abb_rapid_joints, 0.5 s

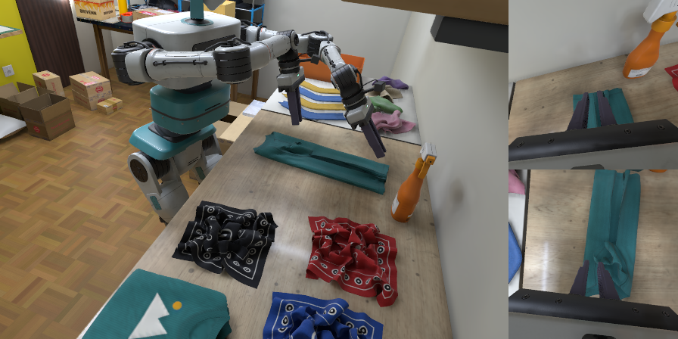R joints 102 -9 -90 90 -95 89 -90, 398 138 960, 30 5 -95, 16 -99 0, 20. L joints 93 25 -93 80 55 -73 70, 691 149 952, 63 11 -77, 16 -99 0, 20. Torso joints 321. Base. Camera 820 -808 1466, -42 70 -58, 82 57 9
T_ROB_R: MoveAbsJ [102.3,-8.8,-89.5,89.7,-95.2,88.5,-90.5], vmax, fine, tool0;
T_ROB_R: g_MoveTo 20.2;
T_ROB_L: MoveAbsJ [92.7,25.2,-93.1,80.2,55.5,-72.8,70.5], vmax, fine, tool0;
T_ROB_L: g_MoveTo 19.8;
Set_torso [320.6];
Set_base [0.0,0.0,0.0];

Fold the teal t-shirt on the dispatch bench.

T_ROB_R: MoveAbsJ [100.7,-2.6,-91.4,95.1,-96.9,86.8,-91.1], vmax, fine, tool0;
T_ROB_R: g_MoveTo 24.2;
